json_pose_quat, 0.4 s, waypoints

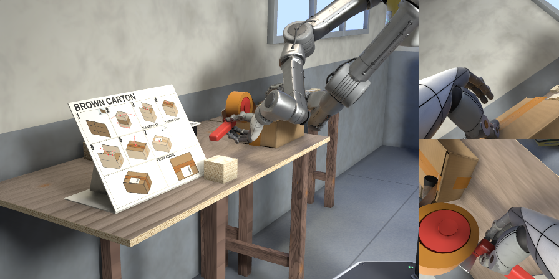R 649 -16 120, 82 -57 0, -21 -31 -93, 16, tips 16 33 134, 25 67 135, 7 65 134, -11 64 130. L 458 -326 139, 58 -57 -58, -42 40 -81, 42, tips 14 -24 131, 25 -82 135, 7 -82 135, -12 -83 131. Base. Camera 735 1703 485, -1 -97 -24, -100 1 0
{"right": {"position": [0.649, -0.016, 0.120], "rotation": [0.204, -0.443, 0.551, -0.677], "gripper": 0.016, "thumb": [0.016, 0.033, 0.134], "index": [0.025, 0.067, 0.135], "middle": [0.007, 0.065, 0.134], "ring": [-0.011, 0.064, 0.130]}, "left": {"position": [0.458, -0.326, 0.139], "rotation": [0.175, -0.344, 0.820, -0.424], "gripper": 0.042, "thumb": [0.014, -0.024, 0.131], "index": [0.025, -0.082, 0.135], "middle": [0.007, -0.082, 0.135], "ring": [-0.012, -0.083, 0.131]}, "base": [0.000, 0.000, 0.000]}

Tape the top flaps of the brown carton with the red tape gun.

{"right": {"position": [0.652, -0.019, 0.119], "rotation": [0.234, -0.418, 0.571, -0.667], "gripper": 0.001, "thumb": [0.011, 0.058, 0.125], "index": [0.024, 0.051, 0.129], "middle": [0.006, 0.051, 0.128], "ring": [-0.011, 0.062, 0.129]}, "left": {"position": [0.458, -0.325, 0.133], "rotation": [0.174, -0.345, 0.820, -0.423], "gripper": 0.058, "thumb": [0.012, -0.008, 0.131], "index": [0.025, -0.082, 0.136]}}
